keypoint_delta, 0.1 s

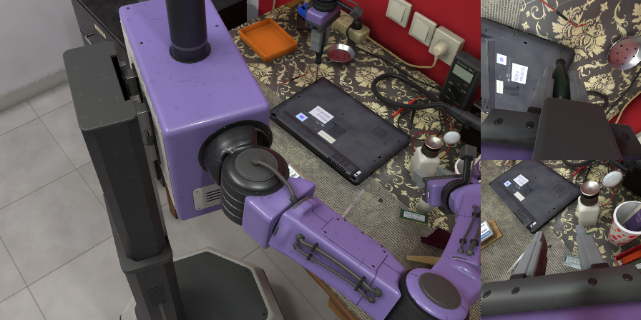R 404 918 697, -9 58 81, 99 0 10, 42. L 213 937 1171, 0 100 -1, 65 1 76, 23. Base. Camera 1096, 0 78 63, 100 1 0

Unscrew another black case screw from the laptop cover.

R501500500499500501499500501 L498503496472499487530500512 B500500500
